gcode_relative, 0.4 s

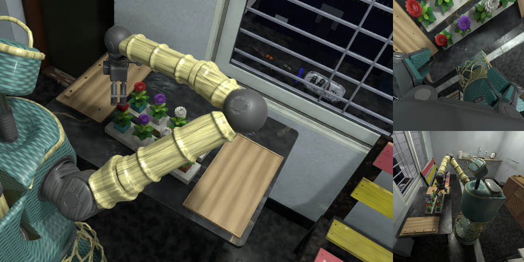R 458 -62 329, 0 0 -100, -80 -60 0, 112. Base. Camera -382 -664 1428, 60 20 -77, 48 -86 15

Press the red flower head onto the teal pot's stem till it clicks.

M2
